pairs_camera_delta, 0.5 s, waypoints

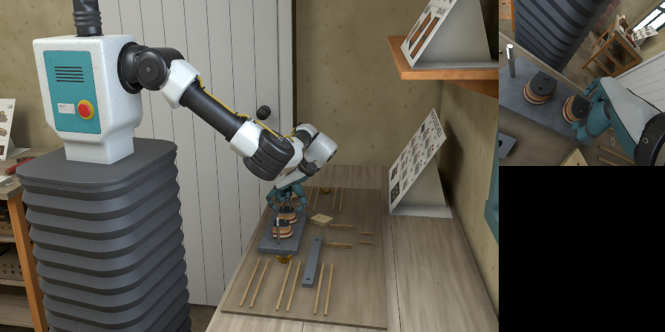R 115 134 1505, 4 95 32, -97 -4 24, 39, tips 15 10 115, 15 85 116, 7 44 68, -10 41 60, -22 40 53. Base. Camera 1486, -4 -95 -32

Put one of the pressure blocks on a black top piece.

position x=-1 y=-8 z=-3 grip=+1 thumb thumb_x=+0 thumb_y=-1 thumb_z=+1 index index_x=+0 index_y=+0 index_z=+0 middle middle_x=+0 middle_y=-1 middle_z=+6 ring ring_x=+0 ring_y=+0 ring_z=+4 little little_x=+1 little_y=-1 little_z=+6 | base forward=+0 left=+0 turn_left=+0.0
